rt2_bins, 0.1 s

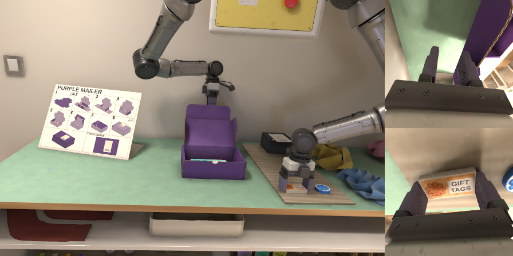R 21 -188 25, 0 -1 -100, 38 -92 1, 80. L 324 188 215, -24 -7 -97, -92 -30 25, 34. Base. Camera -879 -10 466, 93 22 -29, 25 -97 7

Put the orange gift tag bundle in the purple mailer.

0 128 128 128 128 128 128 147 128 128 128 128 128 128 164 128 128 128
